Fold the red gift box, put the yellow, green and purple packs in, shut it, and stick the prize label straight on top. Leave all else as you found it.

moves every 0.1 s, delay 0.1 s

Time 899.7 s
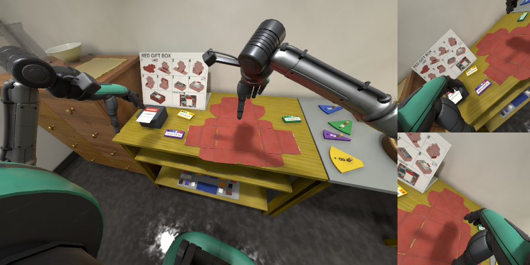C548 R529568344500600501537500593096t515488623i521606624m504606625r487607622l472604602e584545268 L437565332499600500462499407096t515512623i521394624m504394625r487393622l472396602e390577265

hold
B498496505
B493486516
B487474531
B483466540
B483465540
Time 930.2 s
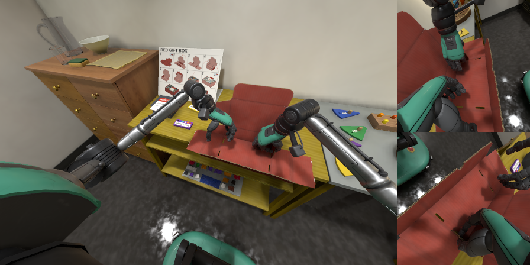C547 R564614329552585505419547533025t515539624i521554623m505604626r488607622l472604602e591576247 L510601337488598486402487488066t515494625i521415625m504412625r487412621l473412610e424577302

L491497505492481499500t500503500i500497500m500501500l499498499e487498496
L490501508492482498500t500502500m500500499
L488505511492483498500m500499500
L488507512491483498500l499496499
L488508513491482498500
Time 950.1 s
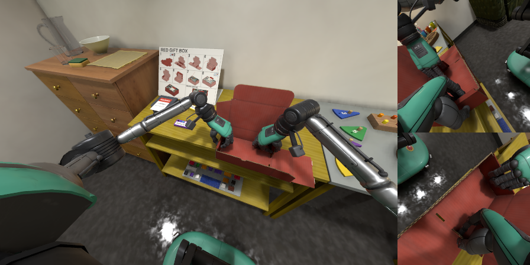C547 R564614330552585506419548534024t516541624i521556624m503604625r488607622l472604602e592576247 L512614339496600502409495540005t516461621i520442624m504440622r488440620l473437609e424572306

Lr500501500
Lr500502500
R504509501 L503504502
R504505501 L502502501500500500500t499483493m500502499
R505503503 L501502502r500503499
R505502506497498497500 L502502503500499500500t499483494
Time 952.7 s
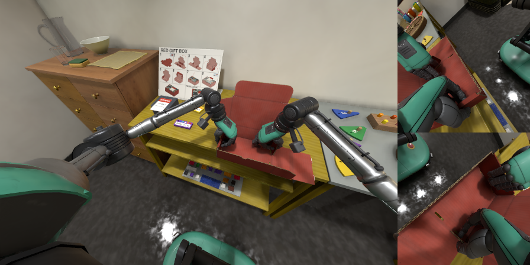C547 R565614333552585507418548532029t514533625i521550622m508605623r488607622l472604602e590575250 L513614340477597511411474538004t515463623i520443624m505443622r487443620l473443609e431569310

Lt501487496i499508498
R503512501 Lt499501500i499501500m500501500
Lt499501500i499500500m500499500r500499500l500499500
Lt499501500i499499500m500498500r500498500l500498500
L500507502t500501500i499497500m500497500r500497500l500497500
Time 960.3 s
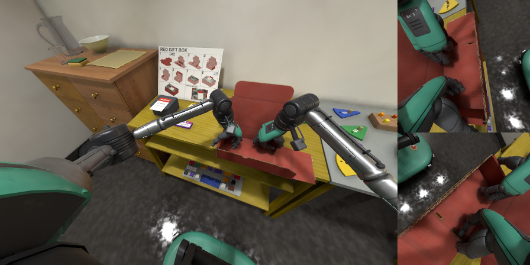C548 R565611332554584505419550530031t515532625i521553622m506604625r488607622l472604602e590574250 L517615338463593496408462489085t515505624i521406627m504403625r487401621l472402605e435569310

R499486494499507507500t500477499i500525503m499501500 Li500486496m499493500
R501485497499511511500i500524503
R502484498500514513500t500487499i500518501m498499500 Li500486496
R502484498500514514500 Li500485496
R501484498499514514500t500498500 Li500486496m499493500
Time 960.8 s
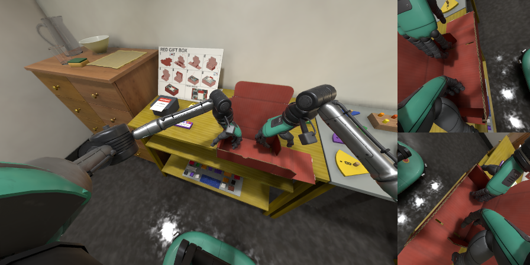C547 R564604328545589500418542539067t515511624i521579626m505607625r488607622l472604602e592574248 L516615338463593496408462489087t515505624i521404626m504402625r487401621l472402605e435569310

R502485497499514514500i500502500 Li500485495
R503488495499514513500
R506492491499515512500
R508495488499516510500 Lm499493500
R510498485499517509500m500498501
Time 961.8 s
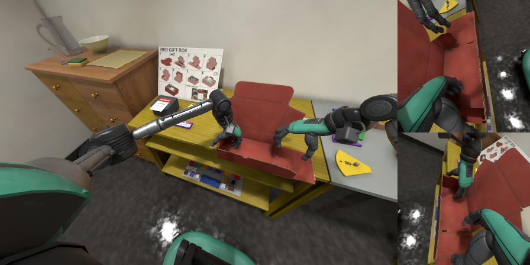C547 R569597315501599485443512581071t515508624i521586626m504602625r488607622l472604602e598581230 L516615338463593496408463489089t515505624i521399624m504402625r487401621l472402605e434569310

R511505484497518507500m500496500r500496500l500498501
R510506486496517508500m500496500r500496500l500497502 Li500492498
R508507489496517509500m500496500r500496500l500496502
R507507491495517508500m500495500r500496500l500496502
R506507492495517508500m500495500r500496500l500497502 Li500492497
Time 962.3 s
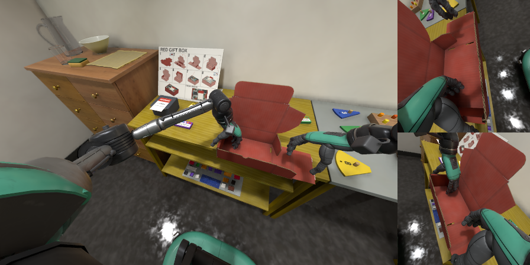C547 R573599307482597484468510594068t515507624i521586626m504595625r488600622l472600605e599585217 L516615338463593496408463489089t515505624i521400626m504401625r487401621l472402605e434569310

R505507493495516508500m500495500r500495500l500497502 Li500492497m499493500
R505507493495516508500m500496500r500495500l500496502 Li499493497
R505507493495517508500m500497500r500495500l500496502
R505507493495517509500m500498500r500496500l500497501
R504507494495517509500r500496500l500496501
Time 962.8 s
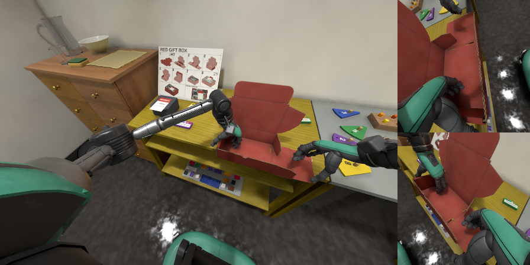C547 R575601302464592484495515599065t515507624i521586626m504588625r488593622l472594607e597587209 L517615338463593496408463489089t515505624i521400625m504402625r487401621l472402605e434570310

R504506495495516508500r500496500l500496501 Li500494499m499492500
R504506495495516508500 Lm499491500
R504506494495516508500
R505506494494517509500
R503506492495516508500 Li500495499
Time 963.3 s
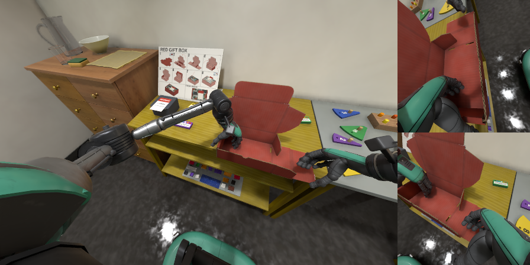C547 R576604299447584490520524595064t515507624i521586626m504587625r488588622l473589609e594590202 L517615338463593496408463489089t515505624i521400625m504402625r487401621l472402605e435569310

R500507488495514507500
R492507479497510505500 Lm499491499
R484508470498505503500
R477508476
R475505496
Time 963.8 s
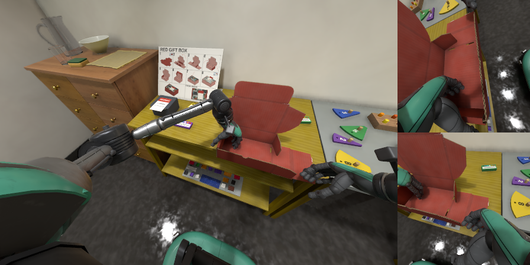C547 R573607290437577497537533587064t515508624i521586626m504587625r488588622l473589609e588592190 L517615338463593496408463489089t515505624i521401626m504401625r487401621l472402605e434569310

R481502518 Li500496498
R495500531
R503500536e503505537
R501500537
R492500536
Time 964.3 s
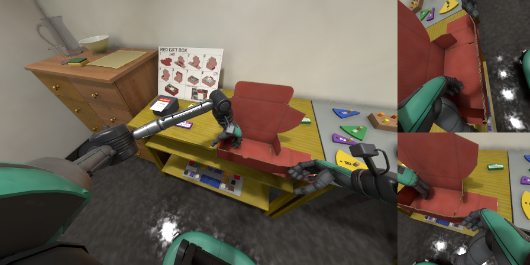C547 R567607296437577496536534587063t515508624i521586626m504587625r488588622l473589609e587594197 L517615338463593496408463489089t515505624i521401625m504402625r487401621l472402605e434570309

R483501532
R475502525i500502500 Li500497500
R470503517
R469504508 Lm500491500
R471504499
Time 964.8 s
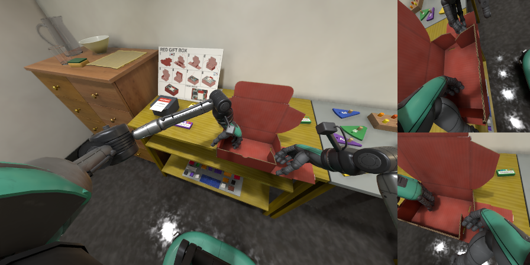C547 R559608309436577496536534587063t515508624i521586626m504587625r488588622l473589609e585596212 L517615338463593496408463488089t515505624i521401625m504401625r487401621l472402605e434569310

R476504495 Li499497500
R482503494i501501500
R494502498
R508500502 Li499497499m500492500
R523499505i500499500
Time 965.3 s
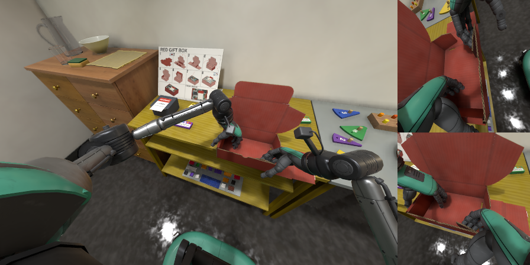C547 R547609308437577497536533587064t515508624i521587626m504587625r488588622l473589609e581598211 L517615338463593496408463488089t515505624i521401626m504400625r487401621l472402605e435569310

R534497505
R540496501 Lm500493501
R542495495 Li499497499
R534496493 Li499497498m500493501
R518498496
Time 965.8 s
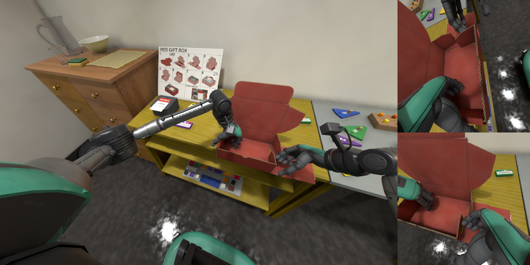C547 R563607308436577497536534587064t515508624i521587626m504587625r488588622l473589609e587595210 L517615338463593496408463488089t515505624i521402626m504401625r487401621l472402605e434570309

Lm500493500
hold
hold
hold
Li500500501m500493501
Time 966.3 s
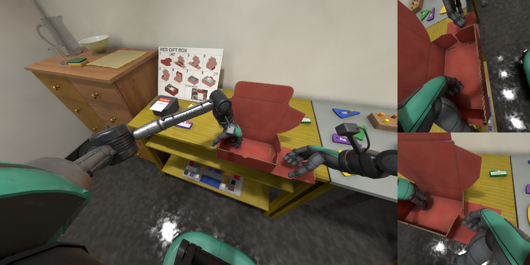C547 R567606307436577497536534587064t515508624i521587626m504587625r488588622l473589609e588594208 L517615338463593497408463488090t515505624i520399624m504401625r487401621l472402605e435570309

R500500500 Li500501501
hold
hold
R500501501 Li501502501
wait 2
R499503490502507501500 Li501502500
R499505478505515503500
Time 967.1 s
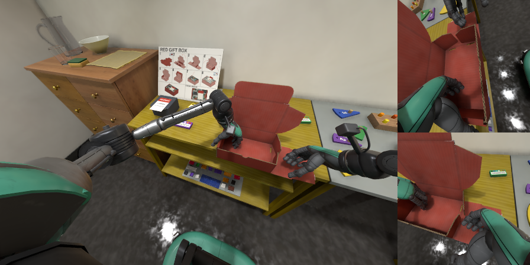C547 R567606307436577497536534587064t515508624i521587626m504587625r488588622l473589609e588594208 L517615338463593496408463488089t515505624i521400625m504402626r487401621l472402605e434569309

R499506471506519504500 Li501503500m499492500
R499505471506518504500
R498505473506518504500
R498506475506518504500 Li500501501
R497508478506518505500
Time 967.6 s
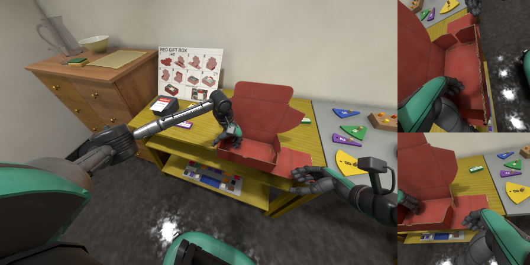C547 R566608293435572526560528575064t515508624i521587626m504587625r488588622l473589609e577596184 L517615338463593497408463488088t515505624i522402625m504402625r487401621l472402605e434570309

R497511483506517505500
R497514489506517507500 Lm499492500
R497517494506517508500
R496520498506517509500e461495485 Li499501500
R495521501505516509500e470494488
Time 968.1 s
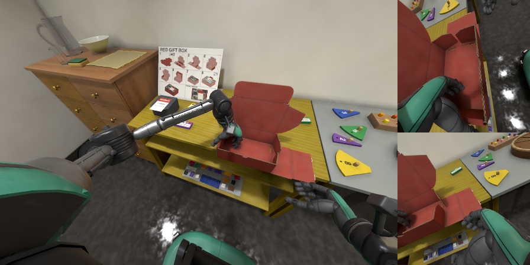C547 R565614287440560552578528556064t515508624i521587626m504587625r488588622l473589609e556594167 L517615338463593496408463488088t515505624i521402626m504401625r487401621l472402605e435570310

R495522503505516509500e475494491
R494521504506516509500e475495494
R494522504506517510500e474496497 Li500500499
R496520505506516510500e474498501
R498514511504514510500e480503508
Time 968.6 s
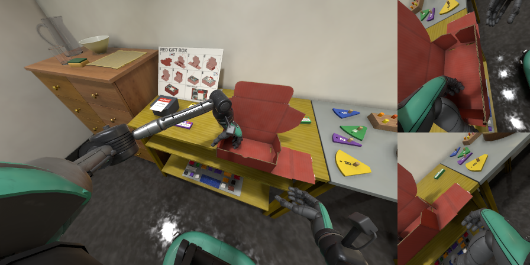C547 R563624289449544574585537536064t515508624i521587626m504587625r488588622l473589609e542592163 L517615338463593496408463488088t515505624i521402625m504401625r487401621l472402605e435570310

R499508517503511510500e489508515 Lm500492500
R501502524502507507500e501513520 Li500500501
R502500527e511515522
R504498527e518514521
R504496524e520511518
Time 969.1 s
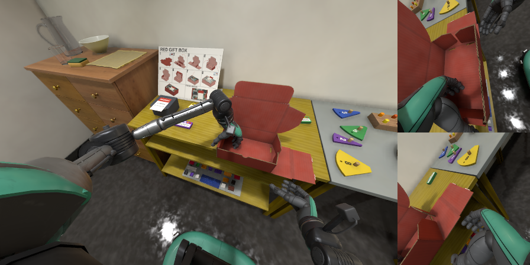C547 R563626299455535582585546527064t515508624i521587626m504587625r488588622l473589609e539596170 L517615338463593496408463488089t515505624i521402625m504401625r487401621l472402605e435569310

R503493514499498497500e520506510 Li499500500
R501490505498496493500e519502501 Lm500492501
R501488501498493488500e519499497
R501488501498491485500e521498497
R501488500498490483500
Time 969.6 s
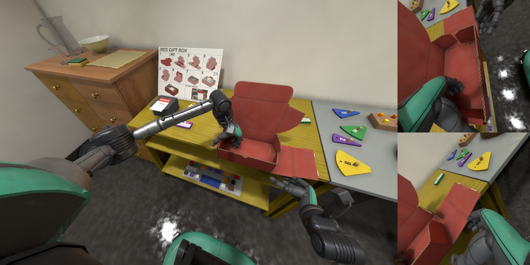C547 R564623304455540579587539530064t515508624i521586626m504587625r488588622l473589609e548598174 L517615338463593496408463488089t515505624i521402626m504401625r487401621l472402605e435570310

R501488499498491482500
R501488499499492481500
R501488500499492481500 Lm501492500
R500488500500492481500
R500488499500492481500
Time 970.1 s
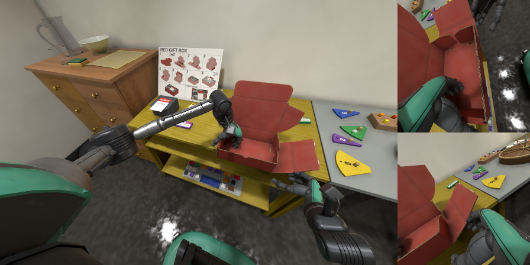C547 R565617303459558571590510543064t515508624i520586626m504587625r488588622l473589609e555597173 L517615338463593497408463488089t515505624i521402626m504401625r487401621l472402605e435570309

R501487498499493481500i501501499
R501486499499493482500i502501499 Lm500493501
R500486499500493482500e515496498
R499486500500493481500e516496498
R497486501500493481500e513497501 Li501500500
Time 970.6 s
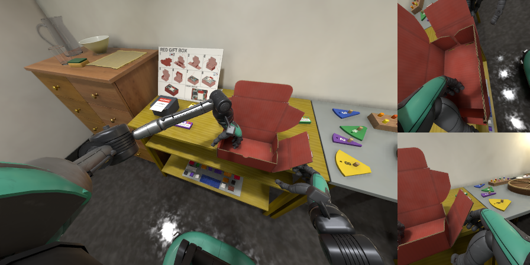C547 R565611301471569566582482554064t515508624i521587625m504587625r488588622l473589609e561596172 L517615338463593497408463488089t515505624i521402626m504401625r487401621l472402605e434569309

R494486503500493482500i501501501
R491487504499493482500i500501501
R489488506499493482500
R486489508500493483500
R484492511500494485500 Lm500493500
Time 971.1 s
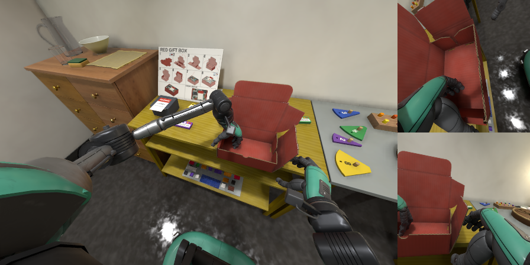C547 R562604303487577563566459563064t515508624i521587626m504587625r488588622l473589609e566596174 L517615338463593497408463488089t515505624i521402626m504401625r487401621l472402605e434570309

R486495515502495489500 Li500499499
R492497519503497492500
R499497521505498494500
R501497522505498495500e504505517
R499498518502495493500e514502516 Li501500501
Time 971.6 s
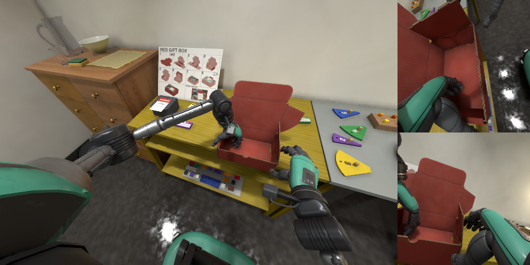C547 R558602311497575566554445564063t515508624i521586626m504587625r488588622l473589609e565599181 L517615338463593497408463488089t515505624i521401625m504401625r487401621l472402605e434570310

R494498514498491491500e522499516 Lm500494501
R490500512493489491500e526497520
R488501511489490491500e526497527
R488503510484492492500 Lm500494501
R489504509482494493500
